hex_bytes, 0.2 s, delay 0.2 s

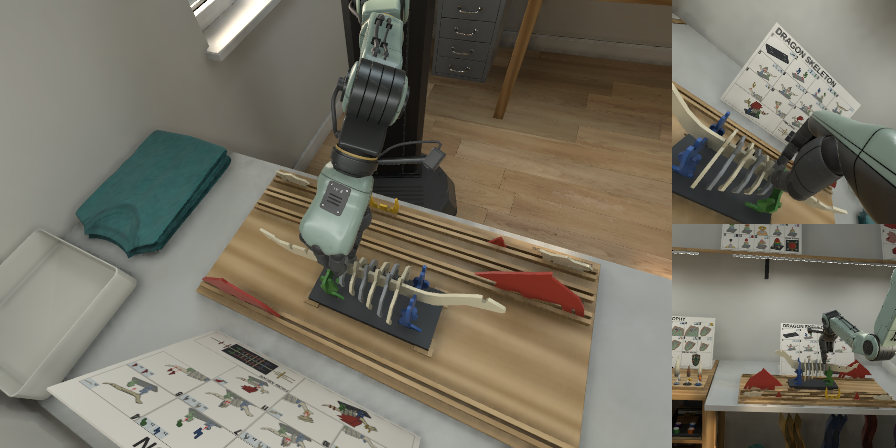R -57 505 253, -8 100 0, -52 -4 -85, 2, tips 20 41 148, 22 70 150, 8 54 76, -14 52 67. Base. Camera 656, -12 84 53, 99 14 0

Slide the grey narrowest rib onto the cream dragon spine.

80380081F800800800FF6800800800800800800800800800800800800800800800
